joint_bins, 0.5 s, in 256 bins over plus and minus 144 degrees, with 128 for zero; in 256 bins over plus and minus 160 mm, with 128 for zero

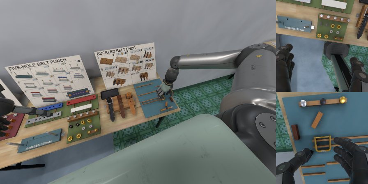R joints 94 66 -120 106 -64 -4 43, 446 -390 68, 0 2 -100, 8 100 2, 54, tips 0 -37 145, 23 35 147, 0 35 147, -23 35 147. L joints 152 61 -136 128 -83 28 -123, 399 337 347, 0 0 -100, 0 -100 0, 126, tips 0 76 145, 23 -74 147, 0 -74 147, -23 -74 147. Torso joints 792. Base. Head -22 54. Camera 121 -29 709, 54 -22 -81, -37 -93 0

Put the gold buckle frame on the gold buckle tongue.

126 127 128 127 130 127 127 109 128 128 128 128 128 128 128 128 128 128 128 128 128 128 128 128 128 128 128 255 128 128 128 128 128 128 128 128 128 128 128 128 128 128 128 128 128 128
